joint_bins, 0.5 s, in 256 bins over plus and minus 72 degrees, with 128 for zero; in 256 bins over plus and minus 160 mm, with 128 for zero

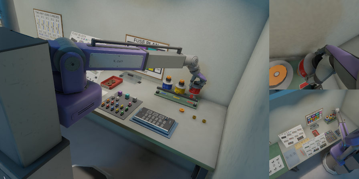R joints 30 83 252 -11 -48 19, 772 -420 111, -1 2 -100, 73 -69 -2, 67, tips 15 8 123, 24 92 122, 7 87 123, -8 29 64, -17 31 57. Torso joints 689. Base. Camera -396 -541 656, 77 40 -49, 50 -86 10

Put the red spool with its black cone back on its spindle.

128 123 132 127 132 129 141 128 128 128 128 128 128 128 128 128 128 128 128 128 128 128 128 128 128 128
